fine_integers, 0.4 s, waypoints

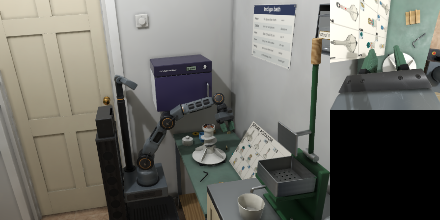R 558 -180 255, 14 -54 -83, -96 -26 1, 42. Base. Camera 8 -1577 963, 12 93 -36, 99 -15 -6
55787,-17993,25450,21497,-16370,6494,4187,0,0,0

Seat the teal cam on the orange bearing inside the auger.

62649,-10573,14838,18021,-16549,8045,4187,1,0,1
